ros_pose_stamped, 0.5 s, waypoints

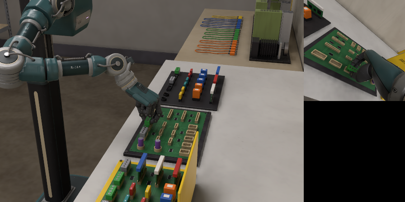R 468 -292 53, 2 4 -100, 100 -1 2, 13, tips 14 32 124, 23 60 126, 6 60 125, -11 43 56, -22 42 51. Base. Camera 792 -1431 697, -24 87 -44, 96 26 0
pose: {position: {x: 0.4681, y: -0.2920, z: 0.0529}, orientation: {x: -0.712, y: -0.702, z: -0.023, w: 0.008}}
gripper: {position: 0.0128}
thumb: {thumb_x: 0.0141, thumb_y: 0.0323, thumb_z: 0.1243}
index: {index_x: 0.0232, index_y: 0.0598, index_z: 0.1258}
middle: {middle_x: 0.0058, middle_y: 0.0604, middle_z: 0.1252}
ring: {ring_x: -0.0105, ring_y: 0.0425, ring_z: 0.0559}
little: {little_x: -0.0220, little_y: 0.0419, little_z: 0.0506}
base: {forward: 0.0000, left: 0.0000, turn_left: 0.000}

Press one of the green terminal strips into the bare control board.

pose: {position: {x: 0.4682, y: -0.2917, z: 0.0454}, orientation: {x: -0.712, y: -0.702, z: -0.023, w: 0.008}}
gripper: {position: 0.0003}
thumb: {thumb_x: 0.0171, thumb_y: 0.0493, thumb_z: 0.1183}
index: {index_x: 0.0222, index_y: 0.0488, index_z: 0.1218}
middle: {middle_x: 0.0058, middle_y: 0.0534, middle_z: 0.1222}
ring: {ring_x: -0.0108, ring_y: 0.0428, ring_z: 0.0557}
little: {little_x: -0.0216, little_y: 0.0419, little_z: 0.0506}
